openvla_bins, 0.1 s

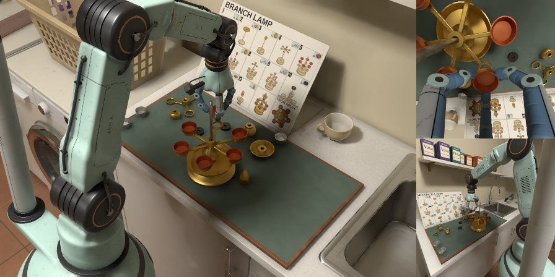R 22 -79 1302, 0 72 69, -16 -68 71, 38, tips 0 -26 147, 22 13 146, -25 15 147. Base. Camera 1014, 0 -72 -69

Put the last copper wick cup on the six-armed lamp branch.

128 130 130 128 128 128 41 128 128 128 128 128 128 128 128 128 128 128 128
